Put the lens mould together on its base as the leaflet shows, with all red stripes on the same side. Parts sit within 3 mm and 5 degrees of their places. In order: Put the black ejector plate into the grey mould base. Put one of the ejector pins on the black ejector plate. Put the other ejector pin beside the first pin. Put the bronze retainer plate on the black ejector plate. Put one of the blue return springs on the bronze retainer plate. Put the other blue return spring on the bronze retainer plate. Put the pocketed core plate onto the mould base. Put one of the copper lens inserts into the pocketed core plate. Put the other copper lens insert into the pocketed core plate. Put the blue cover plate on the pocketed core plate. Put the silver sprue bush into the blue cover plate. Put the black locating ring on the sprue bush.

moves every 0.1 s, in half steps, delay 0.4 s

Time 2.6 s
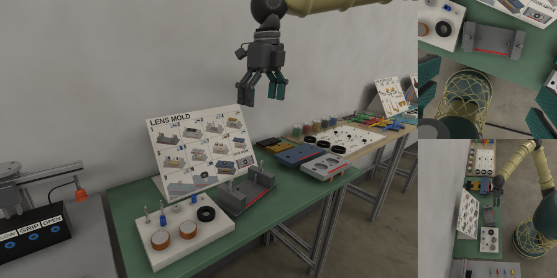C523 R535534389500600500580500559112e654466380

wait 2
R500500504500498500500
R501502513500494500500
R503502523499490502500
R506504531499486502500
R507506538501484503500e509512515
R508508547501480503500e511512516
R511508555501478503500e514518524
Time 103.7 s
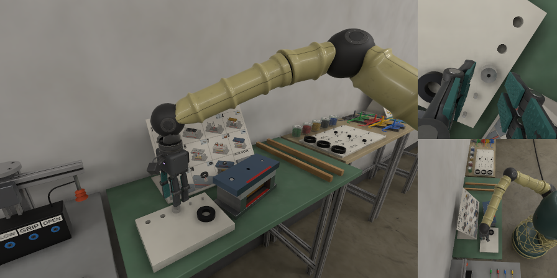C523 R472600374500600500431500572042e585504389

R498514499
R498530499
R500538500
R500536500e491520509
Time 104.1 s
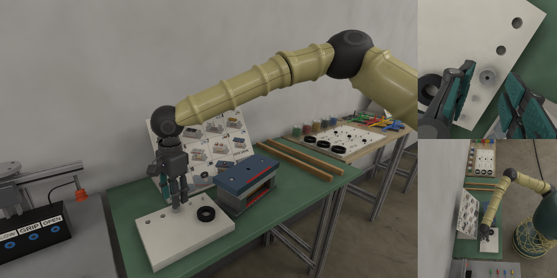C523 R472601374500600500431500572042e585504389

R500528500
R500518500
R501508498
hold
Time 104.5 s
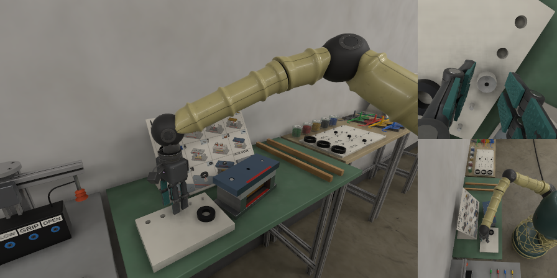C523 R472608374500600500431500572042e583507390

hold
R500500500500500500472
hold
hold
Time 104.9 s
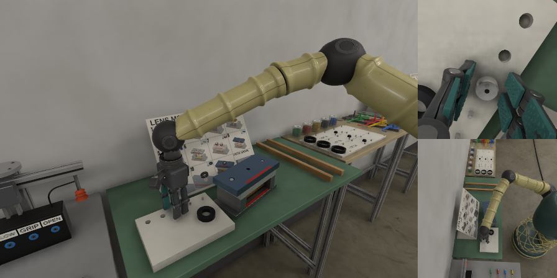C523 R472610374500600500431500572042e583508391

hold
hold
hold
R500482500
R500460500
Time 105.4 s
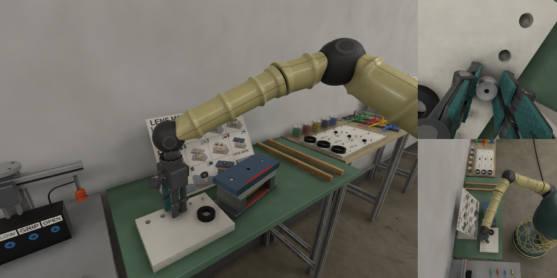C523 R472610374500600500431500572026e583508391

R502430501
R505410502e525466493
R526406510e542462503
R552416521
R576436531
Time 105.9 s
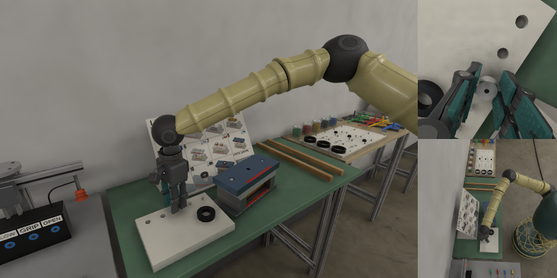C523 R472602374500600500431499572026e585504389

R590454538e592468530
R598470541e596478534
R601480543e599480533
R601488543e596486530
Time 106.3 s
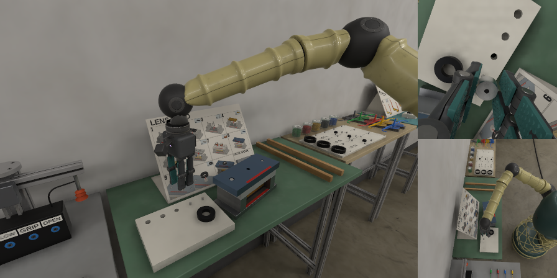C523 R482584378499600501431499572026e598495392

R601492543e600490527
R600498542e596496525
R596498540e592498524
R581504534e577502519
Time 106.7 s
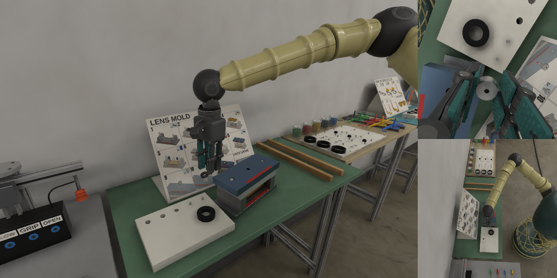C523 R504579388499600501431499572026e621490399

R562510528e560506513
R538514517
R522514510
R509508504
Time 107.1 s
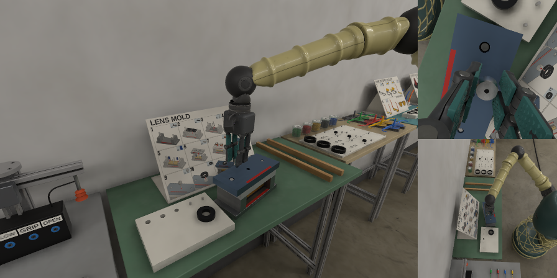C523 R524579396499600500431499572026e641490404

hold
hold
hold
R501502498
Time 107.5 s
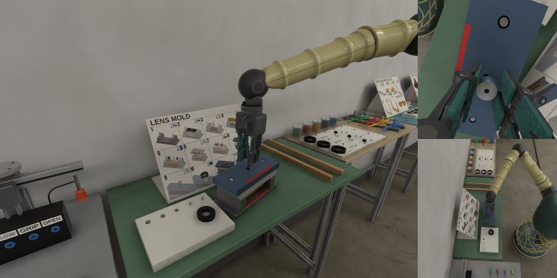C523 R530582399500600500431500572026e646491405

R501506498
R498508499
R498510499
R500510500
R501508498
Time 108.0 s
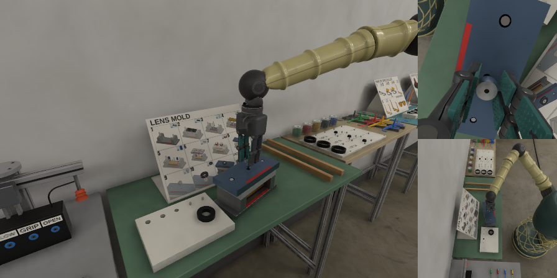C523 R530582399500600500431500572026e646491405

R501508498
R498508499
R498508499
R500510500
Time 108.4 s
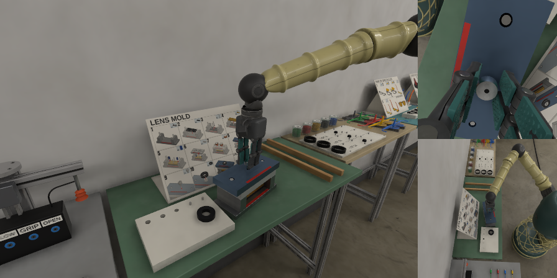C523 R530584399500600500431500572026e646491406

R500510500
R500508500
R500508500
R500510500
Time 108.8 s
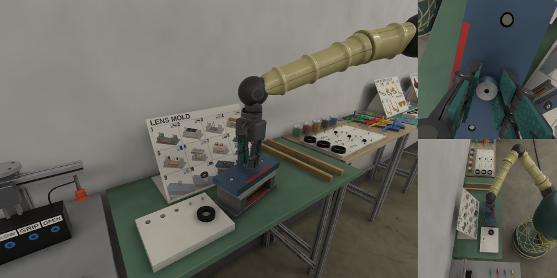C523 R530587399500600500431500572026e645492406

hold
R498502499
hold
hold
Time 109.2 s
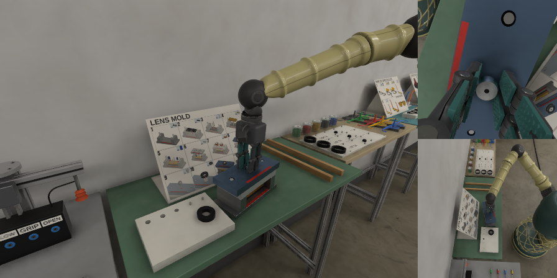C523 R530589399500600500431500572026e645493406

R500500500
hold
hold
hold
R498500499500500500511
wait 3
R501494498
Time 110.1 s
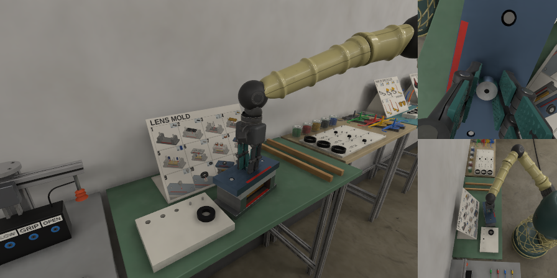C523 R530589399500600500431500572030e644493406

R501482498
R496464494
R483446484
R464446469500500500532e473480482
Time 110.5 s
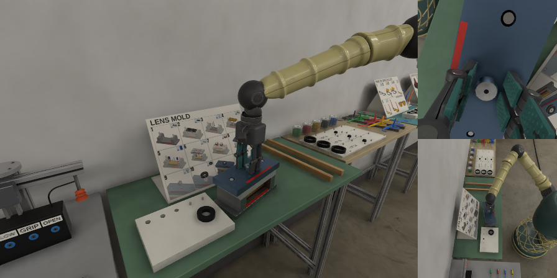C523 R530589399500600500431500572038e645492406

R441472450e444486479
R425500436e418490477
R422518430e410496475
R423526431e410502475
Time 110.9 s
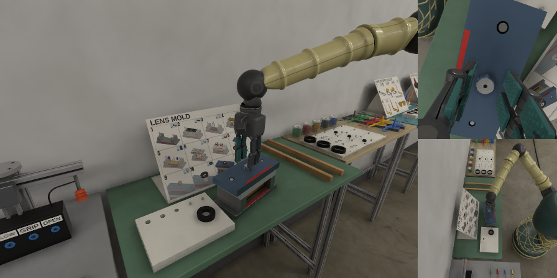C523 R526579395499600500431499572038e643489403

R426536434e412510476
R430546441e416514478
R442560448e422520483
R455562463e439524490
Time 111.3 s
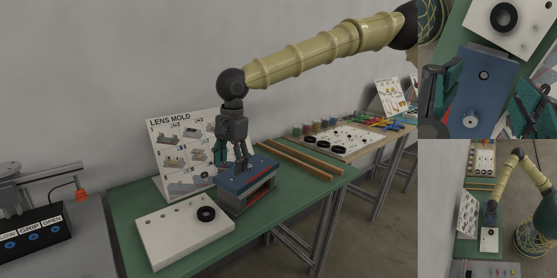C523 R510581381500600500431500572069e624487398

R473562477
R486554487
R494538493
R499522497500500500500
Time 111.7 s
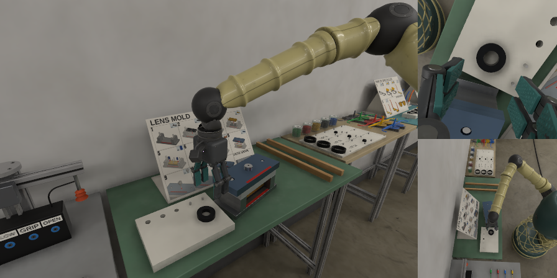C523 R497593370500600500431500572069e607491393

hold
R502502501
hold
R500500500
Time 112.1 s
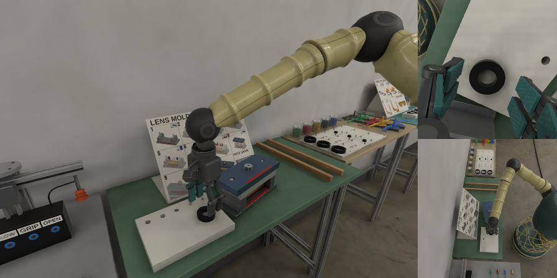C523 R495602368500600500431500572070e602494393

R500504500
R499516502
R499528502
R500534500e490518509
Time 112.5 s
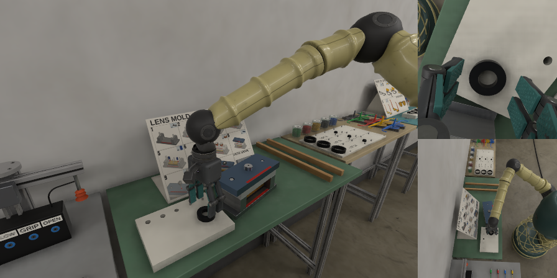C523 R495602368500600500431500572070e602494393

R500530500
R500522500
R498512499
hold
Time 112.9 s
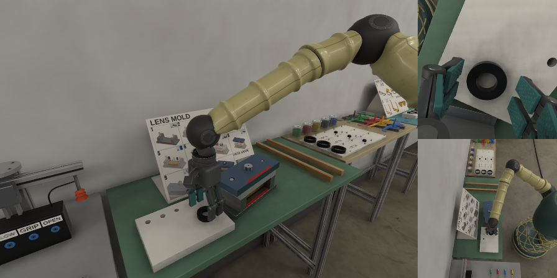C523 R495607368500600500431500572070e600497394

hold
R502500501500500500473
hold
hold
